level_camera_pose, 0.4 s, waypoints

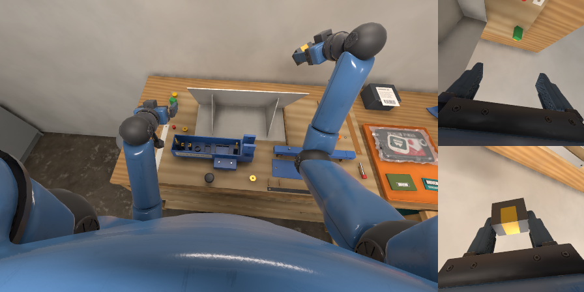R 293 404 565, -15 64 75, -88 26 -40, 55. L -211 528 435, 0 57 82, -100 2 -1, 94. Base. Camera 1551, 0 89 46, 100 0 0
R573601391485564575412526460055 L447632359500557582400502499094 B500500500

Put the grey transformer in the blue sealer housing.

R544600370486562577403508476045 L447632358500557582400502499094
